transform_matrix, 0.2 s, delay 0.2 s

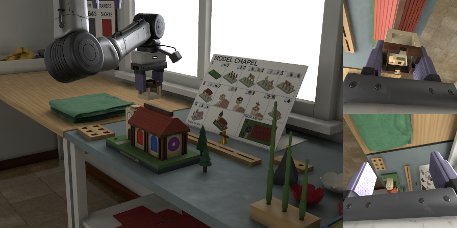R 640 -200 447, 0 0 -100, 0 -100 0, 94. L 26 10 222, 0 0 -100, -5 100 0, 50. Base. Camera -979 705 459, 76 -59 -26, -61 -79 1
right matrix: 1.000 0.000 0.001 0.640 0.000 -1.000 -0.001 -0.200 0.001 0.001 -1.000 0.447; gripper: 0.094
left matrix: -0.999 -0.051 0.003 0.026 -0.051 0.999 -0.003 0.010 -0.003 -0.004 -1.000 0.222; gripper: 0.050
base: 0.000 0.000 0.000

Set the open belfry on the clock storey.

right matrix: 1.000 0.000 0.000 0.640 0.000 -1.000 -0.001 -0.200 0.000 0.001 -1.000 0.447
left matrix: -1.000 0.012 -0.001 0.111 0.012 1.000 -0.002 -0.002 0.000 -0.002 -1.000 0.212; gripper: 0.040
